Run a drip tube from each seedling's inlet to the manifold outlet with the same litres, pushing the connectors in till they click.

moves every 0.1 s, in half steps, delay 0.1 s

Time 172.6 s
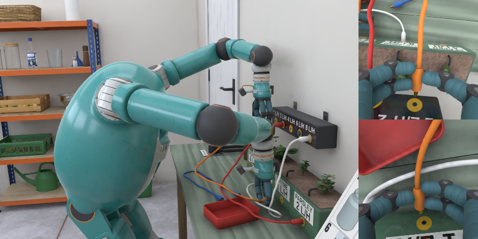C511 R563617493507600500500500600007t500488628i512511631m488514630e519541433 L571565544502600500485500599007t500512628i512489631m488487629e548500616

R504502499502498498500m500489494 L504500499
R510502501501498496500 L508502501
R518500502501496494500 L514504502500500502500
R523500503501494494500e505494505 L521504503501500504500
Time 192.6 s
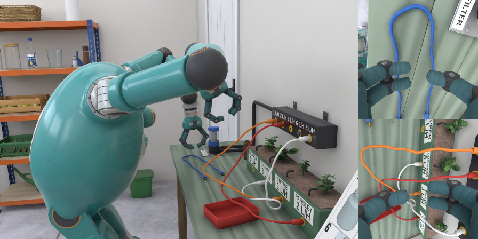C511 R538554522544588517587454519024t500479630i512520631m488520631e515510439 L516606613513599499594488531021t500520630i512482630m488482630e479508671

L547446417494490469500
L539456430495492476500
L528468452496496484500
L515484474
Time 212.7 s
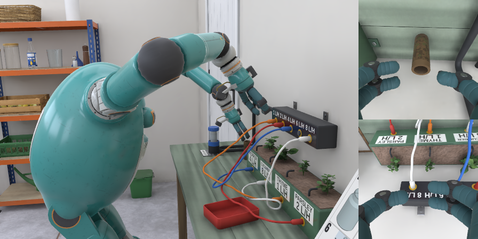C511 R558544486558582499491507599024t500479630i512520631m488521631e490505421 L570598617546589503493500600047t500533629i512468631m488469631e493514661

L521540509
L521540503t500497500i500504500m500504500
L516532500t500496500i500505500m500505500
L510518501t500496500i500505500m500505500
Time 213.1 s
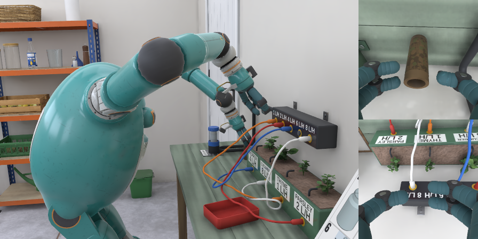C511 R558545486557582499491507599024t500479630i512520631m488521631e490505421 L574607619545589503493500600044t500531629i512470631m488470631e496519659

L504508501t500494500i500505500m500505500
Li500505500m500505500
Li500505500m500505500
Lt500498500i500505500m500505500
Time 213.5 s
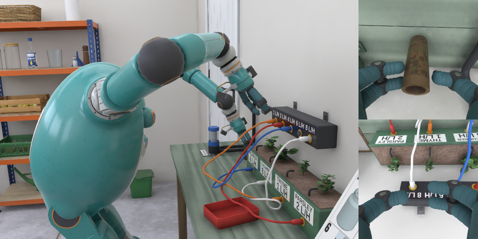C511 R558544486558582499491507599024t500479630i512520631m488521631e490505421 L575608619545589504493500600032t500526629i512476631m488476631e497521659

Lt500498500i500505500m500505500
Lt500497500i500505500m500505500
Lt500499500i500501500m500505500
Lt500501500m500505500
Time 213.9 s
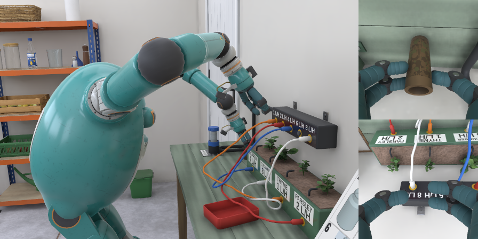C511 R558545486558582499491507599024t500479630i512520631m488521631e490505421 L575608619545589504493500600026t500524630i512480631m488482631e497521659

Lm500505500
Lt500498499i500502499m500500499
Lt500494498i500504499m500501499
Lt500495498i500503499m500499499
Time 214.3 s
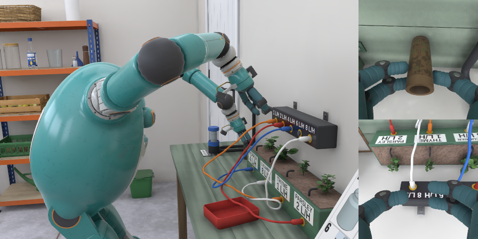C511 R558545486557582499491507599024t500479630i512520631m488521631e490505421 L575608619545589504493500600025t500524630i512480631m488485631e497521659

L500498500i500503499m500501499
L500490500i500504498
L500480498t500496499i500505498m500503499
L495464493e494474501
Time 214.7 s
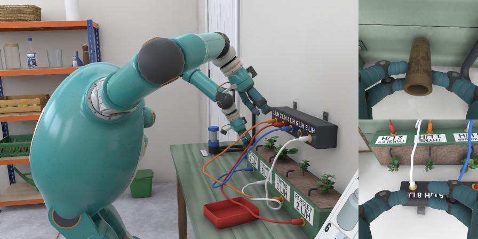C511 R558545486557582499491507599024t500479630i512520631m488521631e490505421 L575607619545589504492500600023t500522629i512480631m488485630e497520659

L488454483e492466501
L466460460
L445480439
L435490424
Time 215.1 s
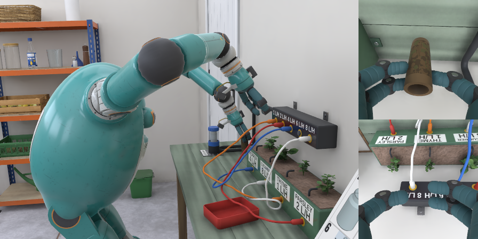C511 R558545486557582499491507599024t500479630i512520631m488521631e491505421 L570599613546589503492500600022t500522629i512481631m488485630e496515659

L430496417
L428498415i500506498
L426500415500500502500e529494462
L426500415e534496453
